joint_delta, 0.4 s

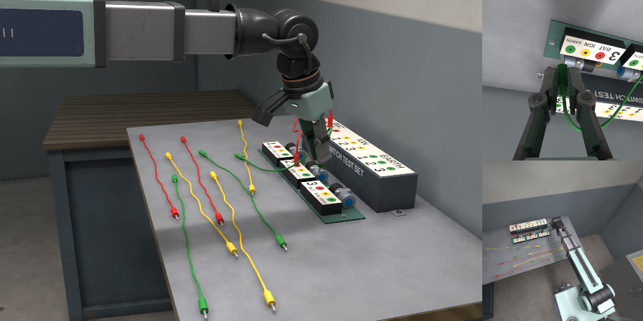R joints -4 86 91 63 4 -69 -14, 729 60 139, 30 8 -95, -30 95 -1, 11. Torso joints 703. Base. Camera 343 -805 478, 25 90 -35, 96 -27 0

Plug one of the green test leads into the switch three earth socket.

R453422491492391736762495 B500500500
